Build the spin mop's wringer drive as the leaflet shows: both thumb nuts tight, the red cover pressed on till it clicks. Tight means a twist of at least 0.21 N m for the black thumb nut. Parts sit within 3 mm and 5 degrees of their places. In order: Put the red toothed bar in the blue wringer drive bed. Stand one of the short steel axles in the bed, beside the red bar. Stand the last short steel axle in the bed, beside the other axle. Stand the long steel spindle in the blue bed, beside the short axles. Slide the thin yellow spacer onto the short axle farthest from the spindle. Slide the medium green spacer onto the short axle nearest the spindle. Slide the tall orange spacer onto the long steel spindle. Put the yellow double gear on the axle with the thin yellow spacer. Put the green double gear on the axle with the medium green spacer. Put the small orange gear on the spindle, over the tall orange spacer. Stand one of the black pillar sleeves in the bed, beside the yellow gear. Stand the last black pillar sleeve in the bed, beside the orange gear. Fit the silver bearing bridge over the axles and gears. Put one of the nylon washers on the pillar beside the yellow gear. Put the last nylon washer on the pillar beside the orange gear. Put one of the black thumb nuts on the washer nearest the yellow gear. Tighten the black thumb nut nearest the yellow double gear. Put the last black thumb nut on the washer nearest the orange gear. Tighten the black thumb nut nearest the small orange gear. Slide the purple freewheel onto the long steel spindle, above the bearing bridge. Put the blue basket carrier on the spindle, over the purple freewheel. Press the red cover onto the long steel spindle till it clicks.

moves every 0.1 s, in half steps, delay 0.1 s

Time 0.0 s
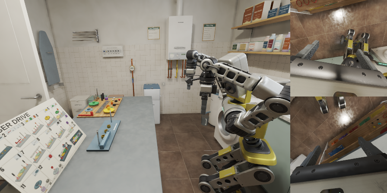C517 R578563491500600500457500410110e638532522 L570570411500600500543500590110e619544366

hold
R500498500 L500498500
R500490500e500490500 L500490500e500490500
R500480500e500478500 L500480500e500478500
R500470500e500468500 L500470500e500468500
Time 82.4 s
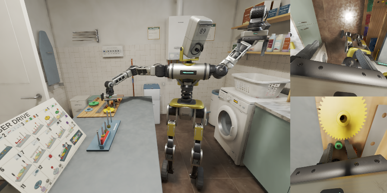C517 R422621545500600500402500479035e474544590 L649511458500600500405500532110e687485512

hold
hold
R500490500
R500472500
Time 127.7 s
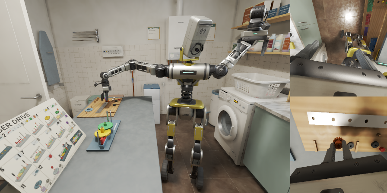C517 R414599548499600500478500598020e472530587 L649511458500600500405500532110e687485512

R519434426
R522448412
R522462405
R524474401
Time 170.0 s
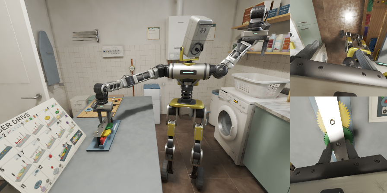C517 R434604447500600500400500505039e467554511 L649511458500600500405500532110e687485512

R500500500
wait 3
R500502500500500500510
R500502500500500500509
R500502500
hold
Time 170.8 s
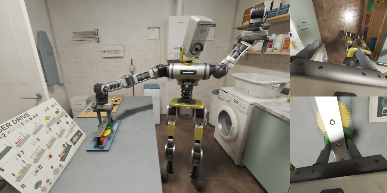C517 R434604447500600500400500505048e467554511 L649511458500600500405500532110e687485512

R499486503
R499444513
R496416534
R490426566
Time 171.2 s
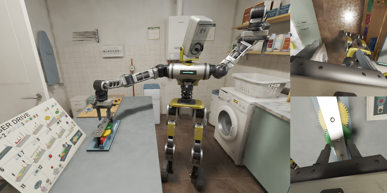C517 R434596449500600500400500505048e466553512 L649511458500600500405500532110e687485512

R488454591
R485478605
R485494610
R485500610
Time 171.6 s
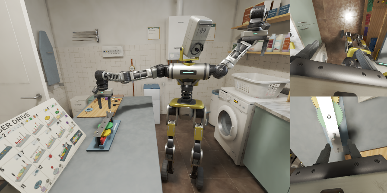C517 R431588469499600500400499505048e460550530 L649511458500600500405500532110e687485512

R485500610
R485500610
R486500611
R486500611
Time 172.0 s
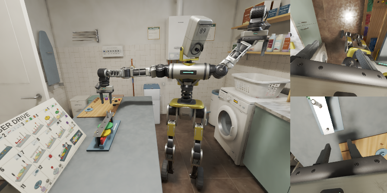C517 R428588492499600500400499505048e458545554 L649511458500600500405500532110e687485512

R485500610
R485500610
R485500610
R485500610e540458565
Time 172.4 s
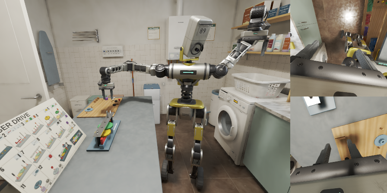C517 R425588516500600500400500505048e464532574 L649511458500600500405500532110e687485512

R485500610
R484500608
R485500610
R485500610
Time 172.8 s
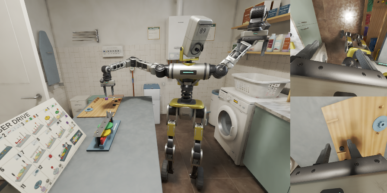C517 R422588540500600500400500505048e473523587 L649511458500600500405500532110e687485512

R485500610
R484500608e531498533
R482500609e526504529
R480500608e519506521
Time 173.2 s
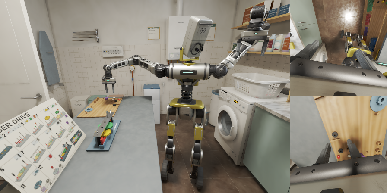C517 R419588563500600499400500505048e481520595 L649511458500600500405500532110e687485512

R476500606
R476502606
R479512604
R484536596
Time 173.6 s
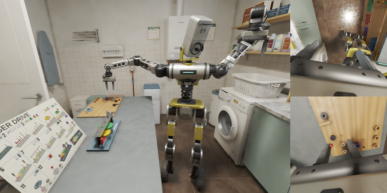C517 R414588586500600499400500505048e484522598 L649511458500600500405500532110e688485512

R490560580
R498584556
R503594531e495546503
R506584513
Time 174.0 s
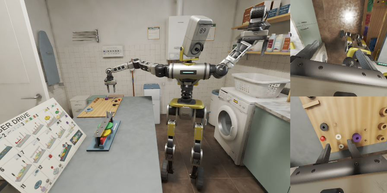C517 R413603602500600499400500505048e483529599 L649511458500600500405500532110e688485512

R505562504
R503530501
hold
hold
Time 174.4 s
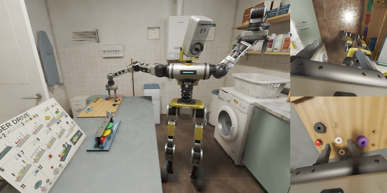C517 R413613603500600500400500505048e482535599 L649511458500600500405500532110e688485512

hold
R500514500
R498528501
R497532499
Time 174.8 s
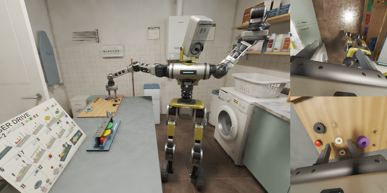C517 R414615603500600500400500505048e481535599 L649511458500600500405500532110e688485512

R500526500
R501516502
R500508500
hold
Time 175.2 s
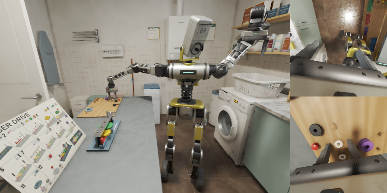C517 R413620603500600500400500505048e480538598 L649511458500600500405500532110e688485512

hold
hold
R500500500500500500460
R500500500500500500460
R500500500500500500460
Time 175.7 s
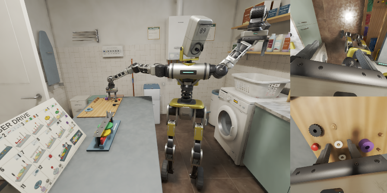C517 R413620603500600500400500505034e480538598 L649511458500600500405500532110e688485512

R500500500500500500477
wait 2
R500490500
R500470500
R500446488
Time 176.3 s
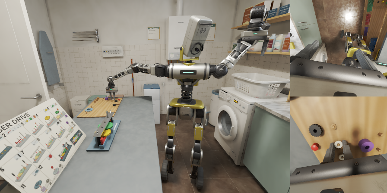C517 R413620603500600500400500505022e480538598 L649511458500600500405500532110e688485512

R497428469
R496430443e504464500
R502448415e503472498
R513466399e503476498
